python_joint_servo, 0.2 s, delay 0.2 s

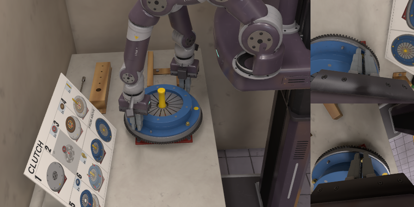R joints -31 32 58 103 -1 -12 -41, 243 -76 89, -1 0 -100, -96 28 1, 9. L joints -13 39 52 74 0 14 -93, 415 109 89, 1 0 -100, 96 -27 1, 9. Torso joints 859. Base. Camera 298 1097 1023, 4 -76 -65, -100 0 -6
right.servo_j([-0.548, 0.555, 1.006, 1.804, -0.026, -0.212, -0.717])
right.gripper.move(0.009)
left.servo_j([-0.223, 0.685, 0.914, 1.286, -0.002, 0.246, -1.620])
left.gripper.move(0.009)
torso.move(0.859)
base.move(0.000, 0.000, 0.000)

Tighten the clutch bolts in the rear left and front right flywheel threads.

right.servo_j([-0.580, 0.553, 1.008, 1.813, -0.010, -0.225, 0.121])
right.gripper.move(0.000)
left.servo_j([-0.234, 0.704, 0.891, 1.272, -0.009, 0.267, -2.425])
left.gripper.move(0.000)
